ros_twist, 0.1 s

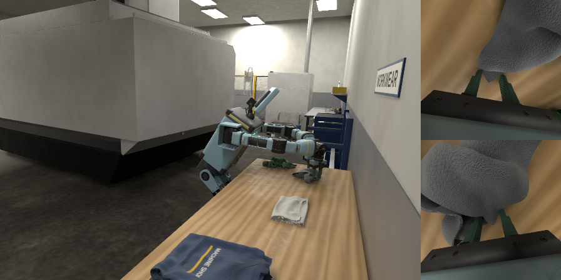R 651 -76 829, 0 -1 -100, 75 67 0, 38. L 608 116 816, 1 0 -100, -88 -48 -1, 39. Base. Camera 681 -2014 1449, -39 90 -20, 91 40 2

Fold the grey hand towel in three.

right_twist: {linear: {x: 0.000, y: 0.000, z: 0.000}, angular: {x: 0.00, y: 0.00, z: 0.00}}
right_gripper: {position: 0.032}
left_twist: {linear: {x: 0.000, y: 0.000, z: 0.000}, angular: {x: 0.00, y: 0.00, z: 0.00}}
left_gripper: {position: 0.032}
cmd_vel: {linear: {x: 0.000, y: 0.000}, angular: {z: 0.00}}
